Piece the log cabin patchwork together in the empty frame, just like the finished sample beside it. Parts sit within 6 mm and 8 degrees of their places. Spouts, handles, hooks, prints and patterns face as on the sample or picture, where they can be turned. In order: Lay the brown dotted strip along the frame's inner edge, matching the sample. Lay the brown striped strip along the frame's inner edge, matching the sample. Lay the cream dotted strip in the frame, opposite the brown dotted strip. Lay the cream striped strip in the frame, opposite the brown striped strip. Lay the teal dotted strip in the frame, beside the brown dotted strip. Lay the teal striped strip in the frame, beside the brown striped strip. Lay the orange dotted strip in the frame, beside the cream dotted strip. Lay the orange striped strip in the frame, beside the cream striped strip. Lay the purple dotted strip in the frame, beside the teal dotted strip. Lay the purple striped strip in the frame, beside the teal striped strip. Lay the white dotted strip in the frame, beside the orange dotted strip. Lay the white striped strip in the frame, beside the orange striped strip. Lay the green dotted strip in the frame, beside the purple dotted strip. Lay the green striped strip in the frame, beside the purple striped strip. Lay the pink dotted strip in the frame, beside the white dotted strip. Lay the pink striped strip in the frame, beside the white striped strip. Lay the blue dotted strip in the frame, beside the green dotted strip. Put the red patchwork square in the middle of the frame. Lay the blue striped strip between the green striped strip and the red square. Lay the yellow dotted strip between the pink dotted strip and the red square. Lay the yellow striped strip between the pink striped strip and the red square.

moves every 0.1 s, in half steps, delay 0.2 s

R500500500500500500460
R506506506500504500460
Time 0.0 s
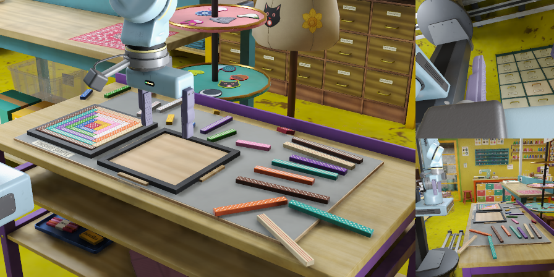C524 R475596479499600500580501440072e411495489

R517514515500512500460
R534528530500522500460
R551542543500532500500
R563550554500540500500
R564554556500544500500
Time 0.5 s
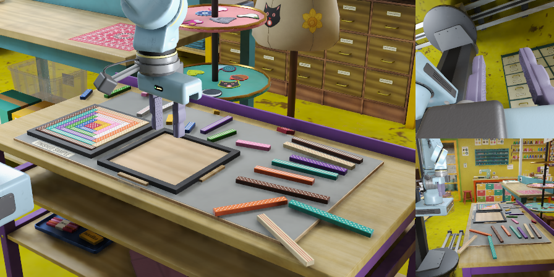C524 R482602485499600500569501428025e420498490

R564554556500544500500
R566554559500544498500
R566554559500544498500
R564552556500542500500
R566554559500542500500
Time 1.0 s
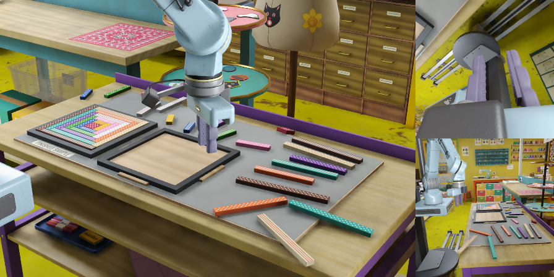C524 R500616501499600500534500406025e440510499

R564552558500544500500
R564552556500544498500
R564554556500542498500
R562552556500542500500
R562552556500542500500
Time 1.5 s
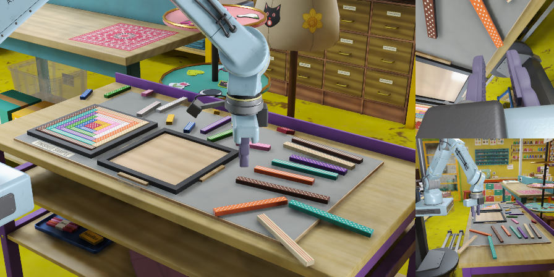C524 R518631517499600500493500400025e456528513

R561550552500540498500
R555546548500536498500
R544536539500530500500
R530524526500520500500
R517512515500510498500
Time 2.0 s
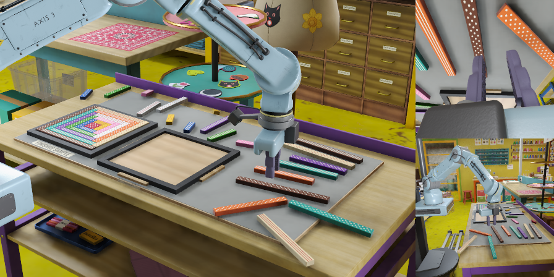C524 R533644530499600500459499409025e465548525

hold
hold
R500502498502500500500
R502510498
R504518498
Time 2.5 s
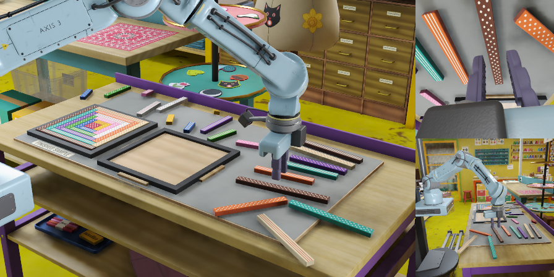C524 R535646532500600500454500411025e467551526

R506528498
R506532498
R502526498
R500516498
hold
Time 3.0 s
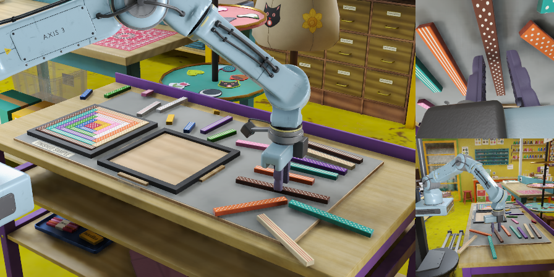C524 R536653532500600501454500411025e469556525

R500504500500500502500
hold
hold
R500498500500500500475
hold
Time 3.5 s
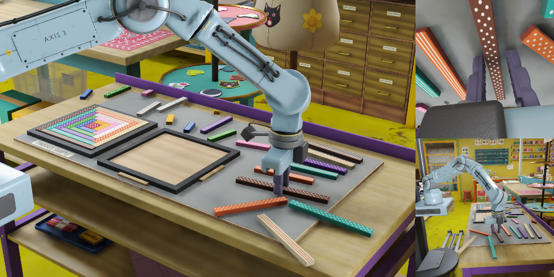C524 R536654532499600500454500411025e469557525

hold
hold
hold
hold
R500498500
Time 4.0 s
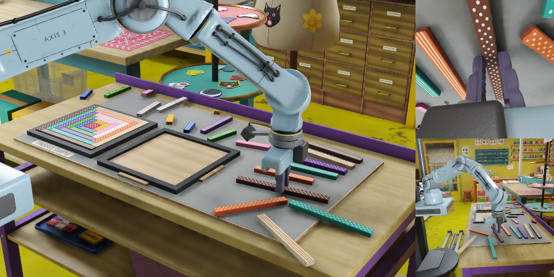C524 R536654532499600500454500411015e469557525

R500484500
R500468502
R489464507500496500500
R477470515500488500500
R456468527500478498500
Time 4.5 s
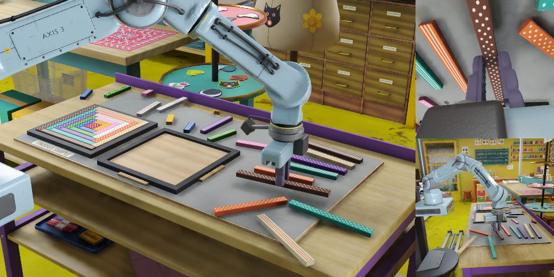C524 R535648532499600501455500411015e467553526

R437468542500468498500
R422480553500460500500
R416494555500458500500
R410500556502456500500
R410500556502456500500
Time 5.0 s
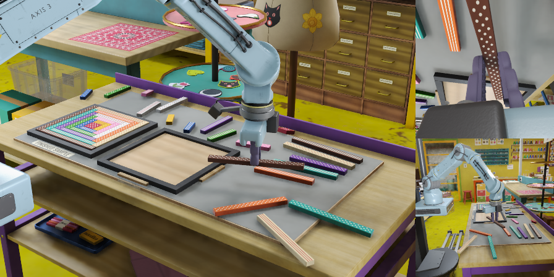C524 R518642544500600501485501401015e458537530

R412500556500456500500
R412500558500454498500
R412500558500456498500
R412500558500456500500
R412500556500456500500
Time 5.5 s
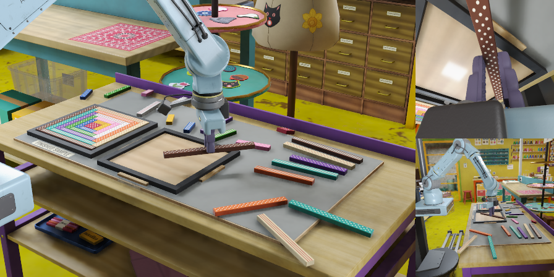C524 R493642559501600502528502404015e447526536

R412500554500456498500
R414502556500456498500
R416504557500458498500
R422510551502460498500
R429516545502464500500
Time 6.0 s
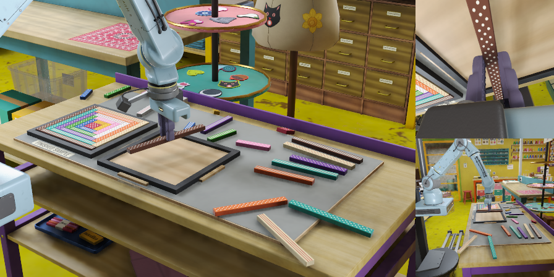C524 R469643574501600502565501424015e437521545

R450518533500474500500
R468512522500484500500
R485506509
R496502502500498500500
hold
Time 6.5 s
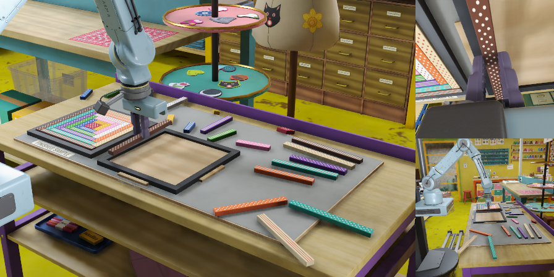C524 R456646582501600504580501440015e433522551

hold
R500498498498500498500
R500498496
R500508498
R500522500
R500522500
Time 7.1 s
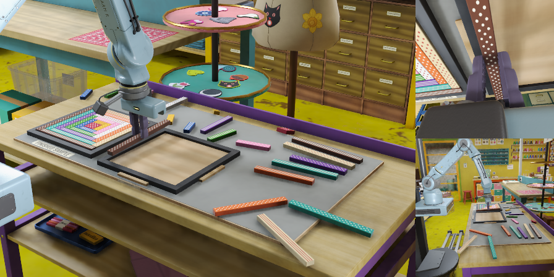C524 R456646582502600503580500440015e432522552

R498516500
R498506498
R498504498
R498504498496500502500
R498506500494500504500
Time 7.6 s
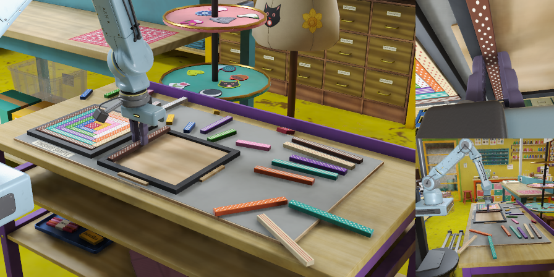C524 R456650582502600503580500440015e434525554

R500504502496500504500
R502502502
R500502502
hold
R498500502
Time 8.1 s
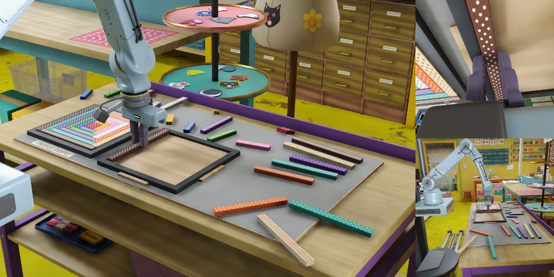C524 R456651582500600500580500440015e434526555

hold
hold
R500500500500500502510
R500500500500500502509
hold
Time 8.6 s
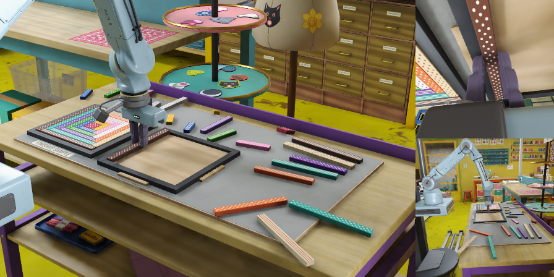C524 R456652582499600500580500440016e434526555

R498500502
hold
hold
hold
R500484500
R502470500500498500500
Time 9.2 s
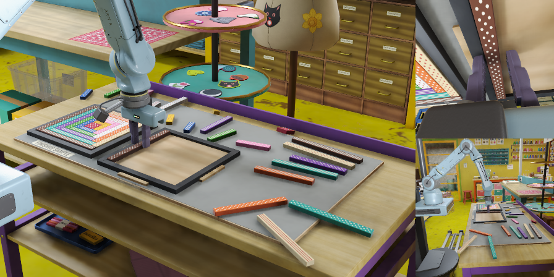C524 R455652582499600500580501440024e434526555

R512472507500488500500e499486484
R527482520500476500500e513500487
R548486535500460500500e527514488
R565484548500442500500e539528487
R577488555500432500500e547540489
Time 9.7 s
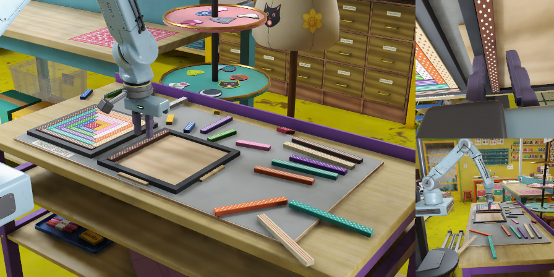C524 R460646585499600499587501451024e436525552

R580492557500428500500e549550493
R580494559500428500500e548558499
R580494559500428500500
R580494559502428498500
R578496557502430498500
